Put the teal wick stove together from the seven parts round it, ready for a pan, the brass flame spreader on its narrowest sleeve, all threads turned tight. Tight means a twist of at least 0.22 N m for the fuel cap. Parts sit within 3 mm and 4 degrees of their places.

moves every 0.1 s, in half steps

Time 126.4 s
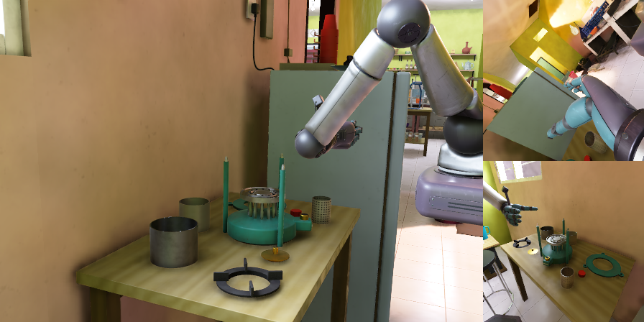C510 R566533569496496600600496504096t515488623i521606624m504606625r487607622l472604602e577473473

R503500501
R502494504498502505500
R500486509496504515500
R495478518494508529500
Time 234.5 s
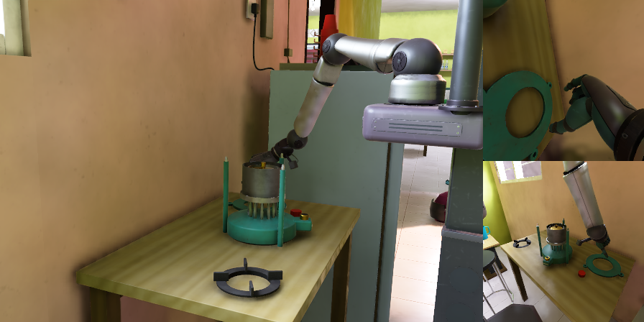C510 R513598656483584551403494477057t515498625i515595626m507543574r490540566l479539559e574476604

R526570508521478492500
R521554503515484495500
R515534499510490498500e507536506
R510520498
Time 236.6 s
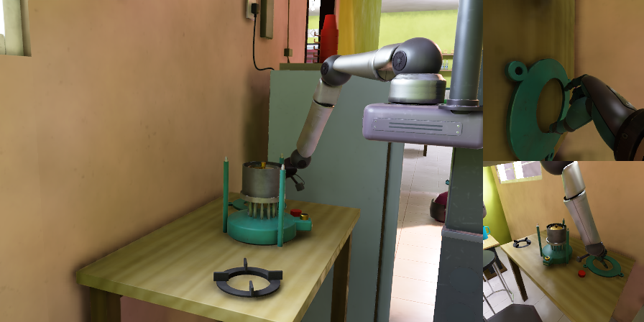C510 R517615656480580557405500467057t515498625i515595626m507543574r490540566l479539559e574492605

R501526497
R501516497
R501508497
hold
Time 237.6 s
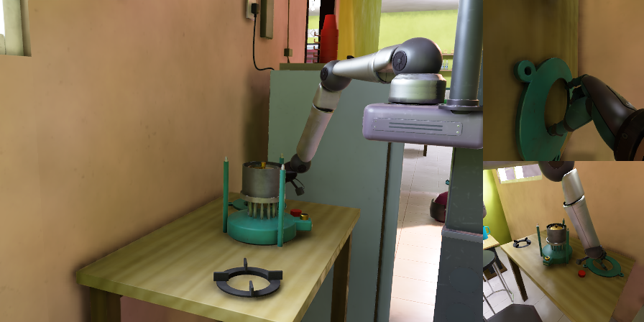C510 R517618656480580557405500467063t515494624i516602625m507543574r490540566l479539559e574496605

Rt502485496i510519493
Rt504484495i510515494
Rt504483494i508509496
Rt503480493i504508497
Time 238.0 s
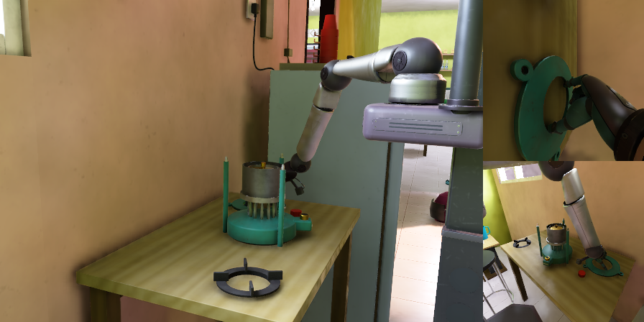C510 R516618656480579557405499467063t518496624i522603625m507543574r490540566l479539559e574496605

Rt502480493i500508496
Rt502478492i496512494
Rt502476490i493514494
Rt502475488i492519492
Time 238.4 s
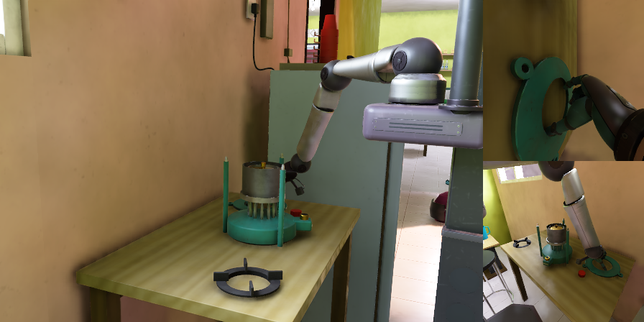C510 R516618656480579557406499467065t520490623i518598625m507543574r490540566l479539559e574496605

R502502499t502475488i494519493
Ri497519493
R502498499t502475487i502519494
R502494499t501476486i507519495
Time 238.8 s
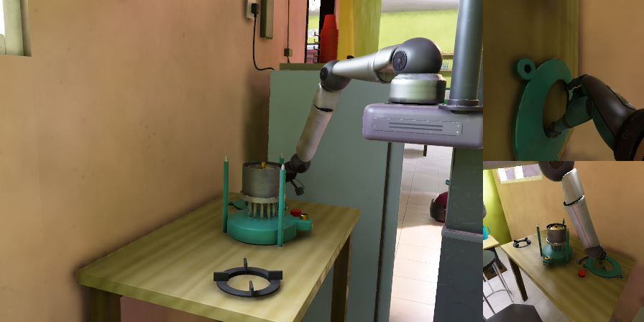C510 R516618656481580557406501467066t520488623i515595625m507543574r490540566l479539559e574496605

R502492499
R502488499
R501486497
R501484497
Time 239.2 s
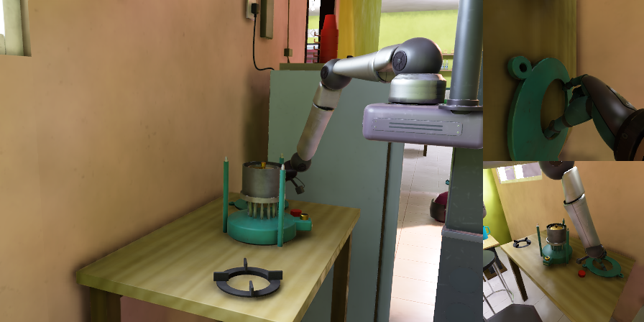C510 R517617656480580557405500467067t522486622i520592626m507543574r490540566l479539559e574495605

R501482497
R502482499
R500484500
R501490497
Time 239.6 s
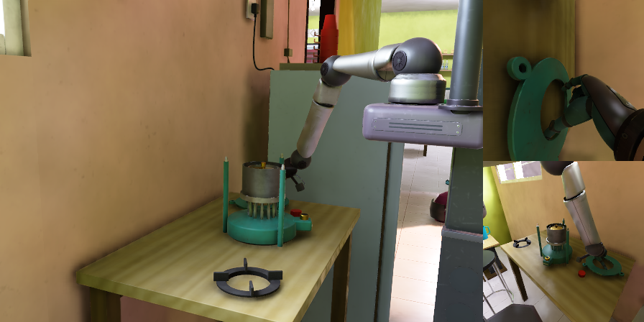C510 R517614656480580557405500467067t522486622i521592626m507543574r490540566l479539559e574492605

hold
R501496497
hold
hold
